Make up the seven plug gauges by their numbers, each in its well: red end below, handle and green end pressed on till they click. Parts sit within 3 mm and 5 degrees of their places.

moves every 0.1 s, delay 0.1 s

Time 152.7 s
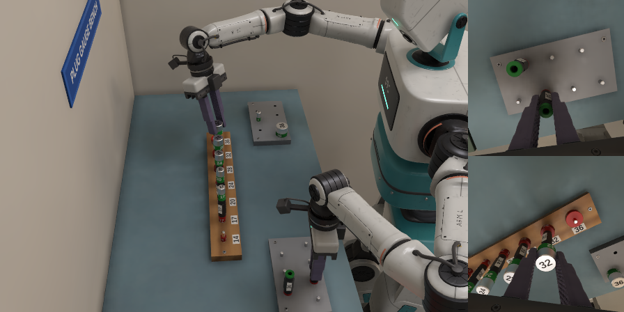C540 R486719538521597485558501582031e541653578 L542737427500600500504500600019e577661361

R500520501
hold
hold
R500511502
R500504501500500499512
R500502501500500500500
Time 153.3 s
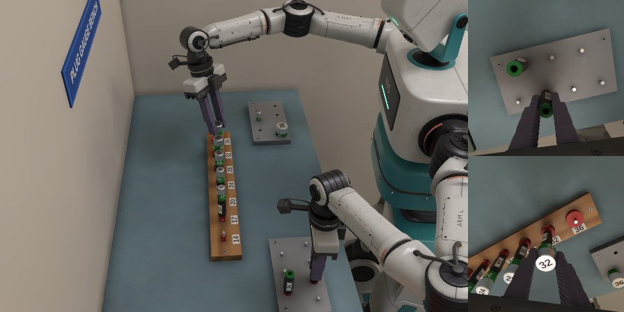C540 R486719538521597485558500582031e541654578 L542737427500600500504500600019e577661361

hold
R500502501
hold
hold
R500499500 L500499500
R500495500 L500496500
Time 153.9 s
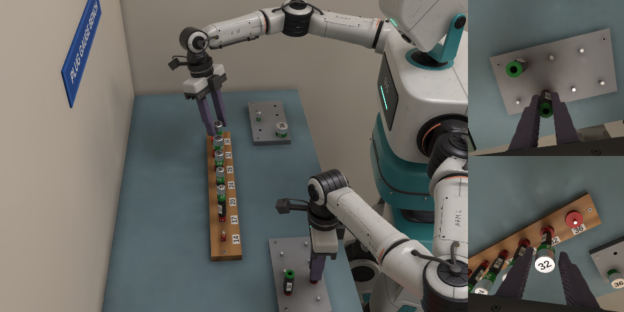C540 R486719538521597485558500582043e541654578 L542737427500600500504500600019e577661361

R500489500 L499492500
R500483500 L499487500
R501479502500500500484 L498483501
R509480511500500499500e506486512 L489483507500503500500e487491505
R517485523 L477485513500506500500
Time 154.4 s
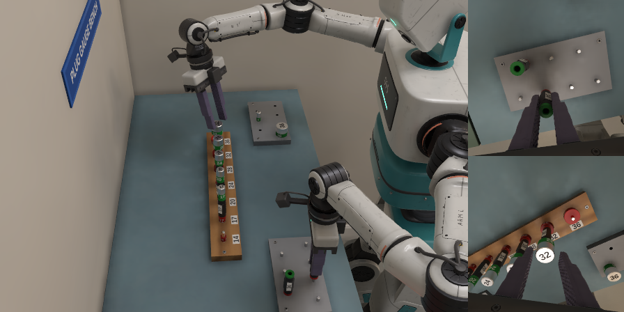C540 R486712538521597485558500581043e541650578 L542732427500600500504500600019e577660361

R523495533499500498500 L466487519500508500500
R527505538498500497500 L460490523500510501500
R528513538 L458492524500510501500
R528517537499500498500 L458494524500510501500
R527520536499500497500 L457496524500510501500e466493529
